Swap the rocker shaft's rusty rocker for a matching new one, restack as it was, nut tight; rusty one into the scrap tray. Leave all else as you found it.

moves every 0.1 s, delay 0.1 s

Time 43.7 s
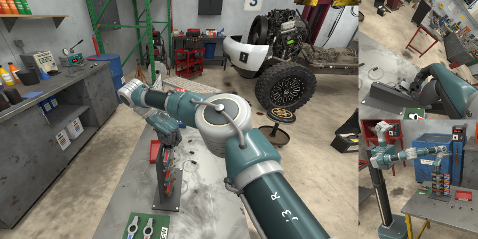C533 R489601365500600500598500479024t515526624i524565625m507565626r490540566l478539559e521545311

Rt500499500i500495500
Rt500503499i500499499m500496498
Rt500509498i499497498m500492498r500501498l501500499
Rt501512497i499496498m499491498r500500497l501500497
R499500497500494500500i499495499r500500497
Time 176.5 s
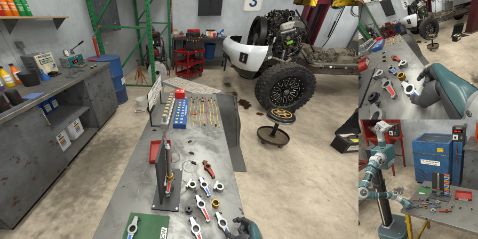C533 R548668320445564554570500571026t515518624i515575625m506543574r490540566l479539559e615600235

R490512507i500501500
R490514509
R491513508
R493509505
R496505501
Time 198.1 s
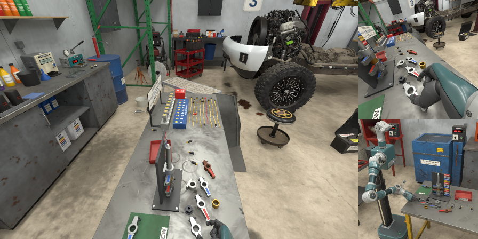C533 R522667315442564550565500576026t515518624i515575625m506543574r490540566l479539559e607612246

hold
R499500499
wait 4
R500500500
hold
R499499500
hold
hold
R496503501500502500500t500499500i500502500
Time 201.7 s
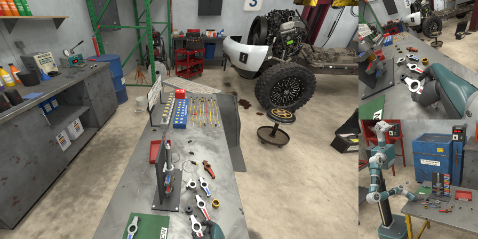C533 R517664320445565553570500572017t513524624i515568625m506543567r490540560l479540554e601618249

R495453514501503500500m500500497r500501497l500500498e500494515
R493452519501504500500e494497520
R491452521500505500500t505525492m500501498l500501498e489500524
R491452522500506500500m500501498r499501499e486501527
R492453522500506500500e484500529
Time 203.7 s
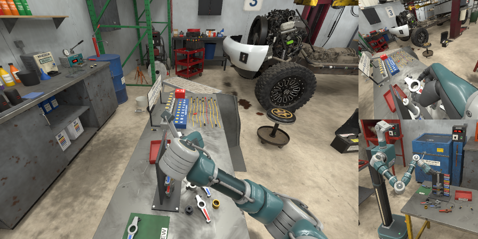C533 R501597360460565565585500552018t514524624i515568625m506545562r490542556l478542551e567606297

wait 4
R498499498
hold
hold
hold
R490500500
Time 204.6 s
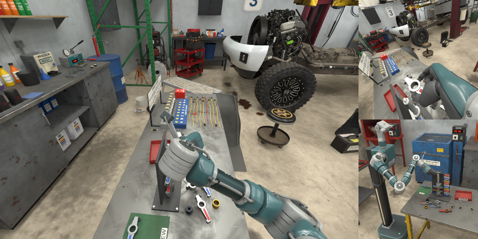C533 R500597360460565565585500552018t514524624i515568625m506545562r490542556l478542551e567606297

R481501503
R474503505500501499500
R474506504501501498500
R482511502e488502502
R493516500e499504497
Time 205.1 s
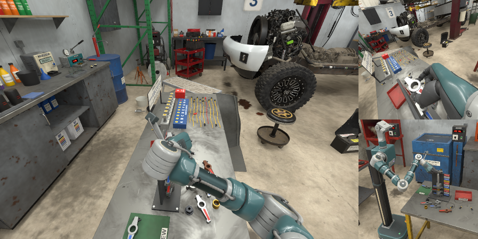C533 R490600362462565566586498552018t514524624i515568625m506545562r490542556l478542551e558607299

R500519499e504508494
R500523498e504510492
R499534498e506514488
R499543499e506516485
R499547499e506517484
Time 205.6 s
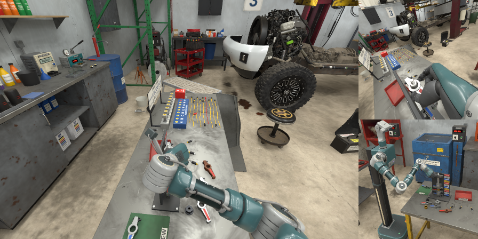C533 R490617362462565566586498551018t514524624i515568625m506545562r490542556l478542551e560614294

R500545499e504515485
R500534499e503511489
R500522499e501507494
R499510499e500503498
hold
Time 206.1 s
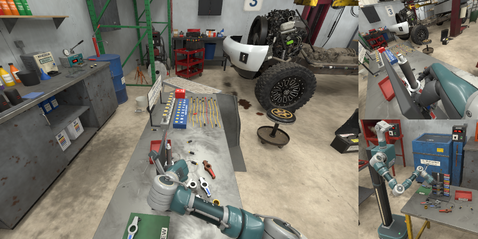C533 R490633363462565566586499551018t515524624i515568625m506545562r490542556l478542551e562619289

hold
Rt501513497i502488497
Rt499500500i500499500
Rt500499500i500501500
R499500499t500499500i500501500
Rt500498500i500502500
Rt500497500i500502500
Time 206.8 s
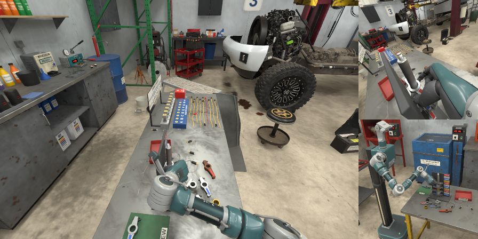C533 R490632363462565566586499552020t514523624i514570625m506545562r490542556l478542551e562619289

R499500499t500494500i500504500m500499504r500499502l501498502
Rt501494500m500498507r500498506l500499503
Rt501494500m500499508l501498506
Rm500500507
R499495498t501494501m500500505r500500502l500500503
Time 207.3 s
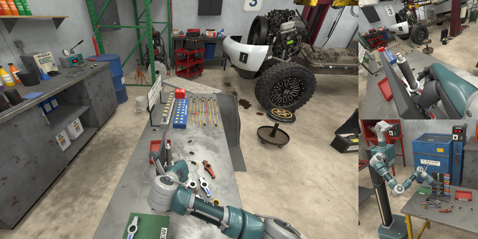C533 R490633363462565566586499551024t514520624i514575625m507544571r490540562l479539557e562619289

R502488496r500500502l500500502
R509484493r500500502l500500502
R518486489r500500502
R525493487t500501500r500500502e525496492
R526499486t500503500e527497489
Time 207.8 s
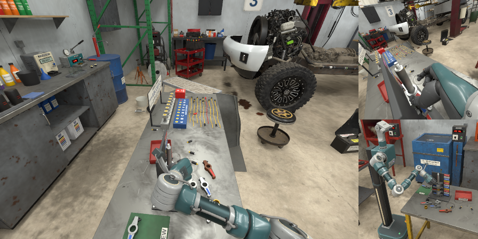C533 R496627359461565566586499552029t515515625i514575625m507543574r490540565l478539559e569617287

R518505489e519500489
R504512494e506503492
R492512499
R487506500
R493501498
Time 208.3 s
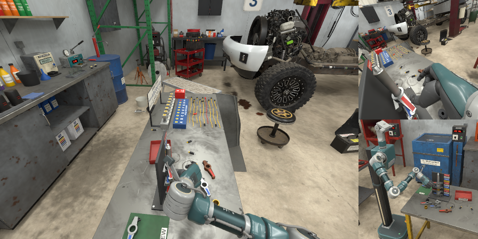C533 R499631356462565566586499552026t515518625i514575625m507543574r490540566l478539559e571619284

R506499496
R524499493
R539500490e539491482
R547506489500496500500e551485474
R547517488500491500500e557481464
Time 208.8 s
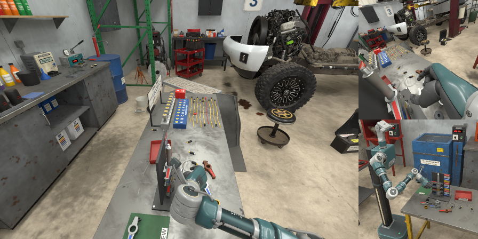C533 R511632353461565565585499552026t515518625i514575625m507543574r490540566l478539559e586616277

R544528488500486500500e557476457
R540534487500483500500e552470456
R538536487500482500500e544469458
R538537487500481501500e536468463
R536538488500482501500e526474469
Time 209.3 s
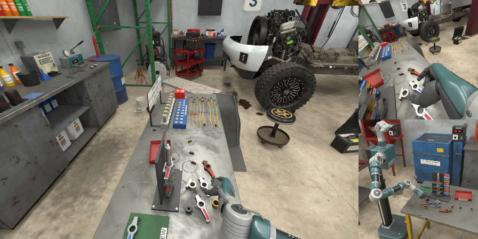C533 R533648347444565552568499573026t515518625i514575625m507543574r490540566l478539559e611601255

R532538489500484500500e516483476
R522535491500488500500e507495485
R511527494500494500500
R502516497500498500500
R499506499
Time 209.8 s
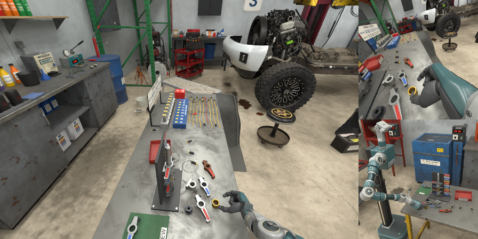C533 R545666342434564539551500586026t515518625i514575625m507543574r490540566l478539559e614599248

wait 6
R499499500
hold
hold
hold
R496502501
R493506503
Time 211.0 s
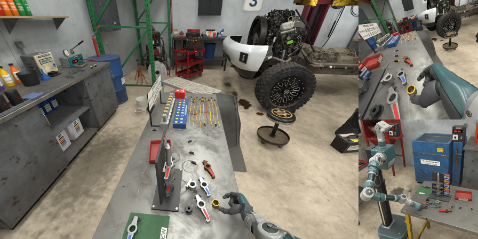C533 R545667343434564539551500586026t515518625i514575625m507543574r490540566l478539559e613600249

R489511506
R487514507
R488513505
R492509503
R496504501
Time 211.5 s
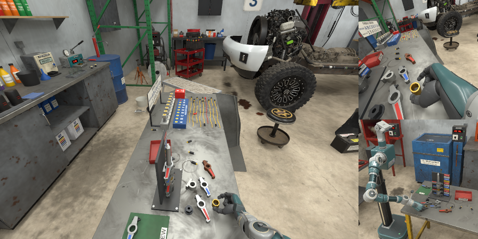C533 R540673345434564539551500586026t515518625i514575625m507543574r490540566l478539559e609606251

hold
hold
Rt500503500i501497500
Rt500505500i501495500
Rt500505500i500495500
Rt500505500i500496500
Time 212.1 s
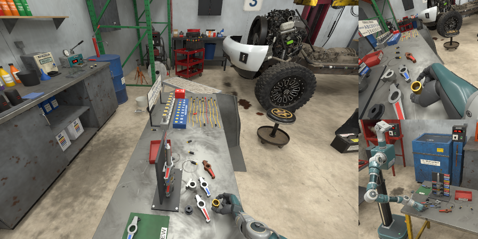C533 R539673346434564539551500586019t515523625i515570625m507543574r490540566l478539559e608607251

Rt500505500i500496500
Rt500505500i500495500
Rt500500499i500498500
Rt500507498i501494498
Rt501513497i502488497m500500497r500500497l501500498
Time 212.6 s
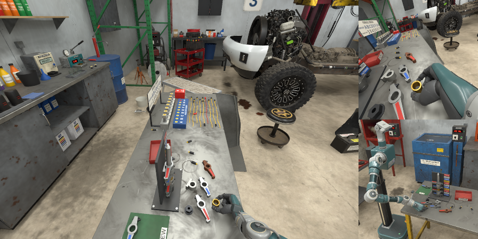C533 R539673346434564539551500586016t515525624i515568625m507543574r490540566l478539559e608607251

Rt501519495i502484495
R499498499m500500497r500500497l501500497
R499493499m500500497r500500497
R499485499t502516496i502484496m500500497l500500498
R497473500m500500497r500500497l500500498e509482505
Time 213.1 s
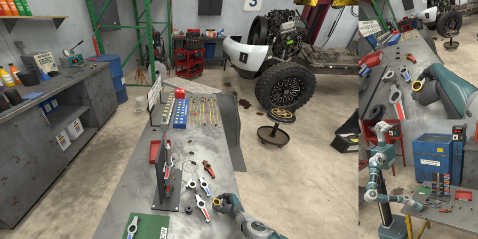C533 R539670346434564539551500586013t514527624i515567625m507544569r490540561l479540556e609605251

R494463501
R489456504m500500497r500501497l500501498
R482454506
R477453508m500500497r500501498l500501498
R476454509e499487519
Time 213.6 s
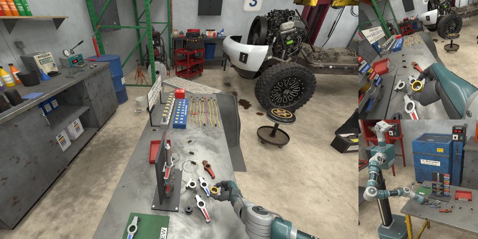C533 R533648349434564539551500586013t515527624i515567625m507544565r490541558l478541553e612596257

R476454510e497488521
R476454509m500501499r500501499l500501499e495490521
R476454509e493491522
R476454509e490492524
R475454509t503516495m500501499r499501499l500500499e489492525
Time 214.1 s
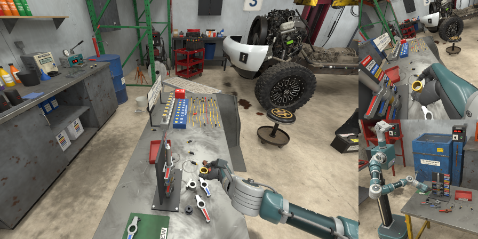C533 R521624354434564539551500586014t515527624i515567625m507544563r490542557l478542551e609591269

R475454509e488491526
R476455509e484490528
R475456509e482489529
R472462511500500501500e478491530
R470470512e476493529
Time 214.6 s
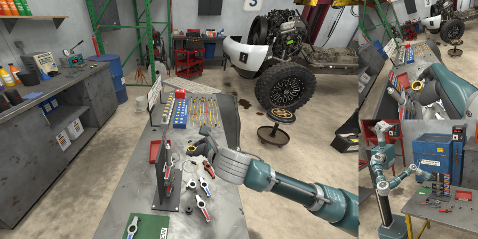C533 R507601360434564539551500586014t516527624i515567625m507545562r490542556l478542551e600586285

R474481510
R481489506
R491495502
R497498500
Rt501515496i503483495r500501500
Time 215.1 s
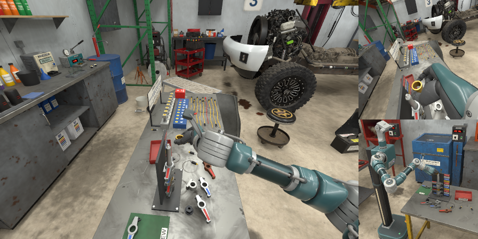C533 R500596363434564539551500586014t516527624i515567625m507545562r490542556l478542551e593585292

hold
hold
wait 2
R499500498
hold
hold
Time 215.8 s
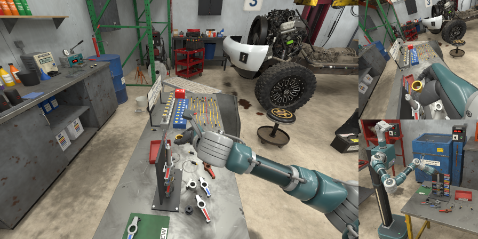C533 R499596363434564539551500586014t516527624i516567625m507545562r490543556l478542551e593585292

hold
R491501499500500499500
R482503500501500499500
R474504501501499498500
R473506502501499498500e480504513
R481510501e488504507
